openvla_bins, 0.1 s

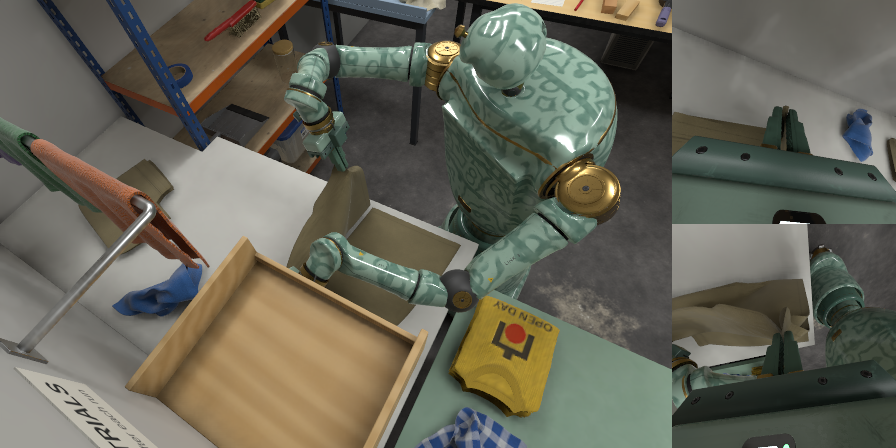R 14 -147 956, 38 61 70, 53 -76 38, 3. L -131 226 896, -57 78 24, -78 -61 14, 8. Base. Camera 999, -12 -52 -85

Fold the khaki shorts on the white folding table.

130 131 136 130 126 130 4 128 129 129 131 127 130 17 128 128 128
